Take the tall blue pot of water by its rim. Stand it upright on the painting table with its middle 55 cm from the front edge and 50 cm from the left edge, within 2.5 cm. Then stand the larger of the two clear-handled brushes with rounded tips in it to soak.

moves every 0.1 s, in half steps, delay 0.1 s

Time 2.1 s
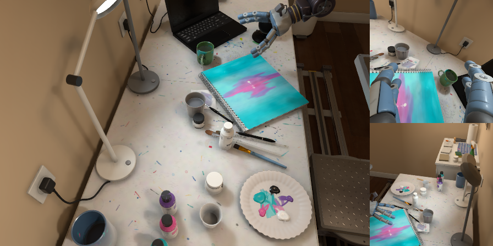C554 R554652461411545492475465590126t518426647i518574647m482574647r482426647e612529461

hold
B500505500
B500518500
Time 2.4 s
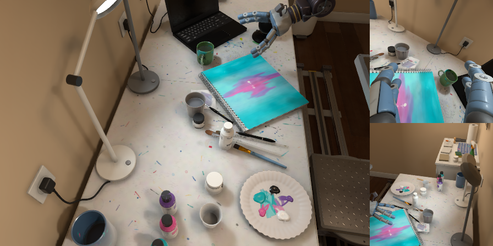C554 R554652460411544492475466591126t518426647i518574647m482574647r482426647e612529461

B500535500
B500547500
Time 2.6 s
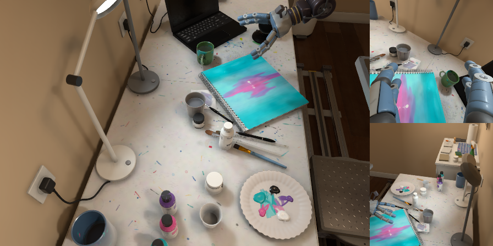C554 R553652454411544492475466591126t518426647i518574647m482574647r482426647e611529454

B500549500
B500542500
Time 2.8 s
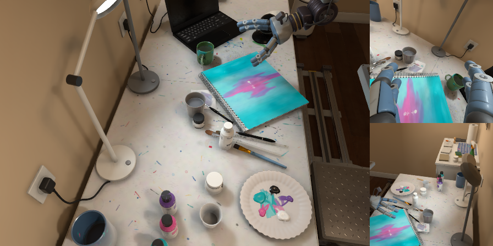C554 R551652443411544492475465590126t518426647i518574647m482574647r482426647e609529444

B500528500
hold
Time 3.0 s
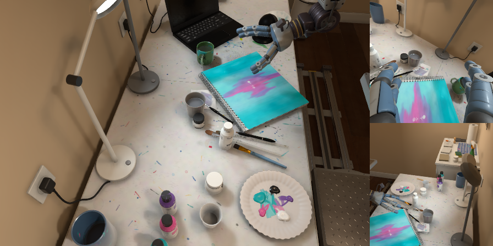C554 R550652436411545493475465590126t518426647i518574647m482574647r482426647e608529437

hold
hold
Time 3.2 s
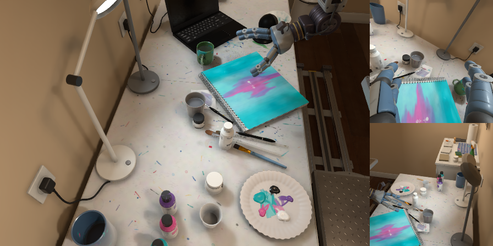C554 R550652436411544493475465591126t518426647i518574647m482574647r482426647e608529437

hold
hold
